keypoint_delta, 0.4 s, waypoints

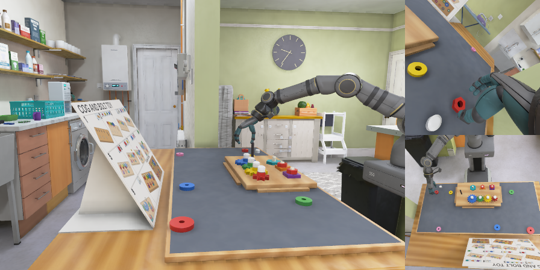R 196 205 1212, 0 100 0, -100 0 2, 45, tips 12 10 104, 18 68 105, 3 68 105. Base. Camera 265, 0 14 99, 100 -1 0

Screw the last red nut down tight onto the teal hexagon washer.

R501516500491500499507500502t501508500i500495500m500498500 B500500500
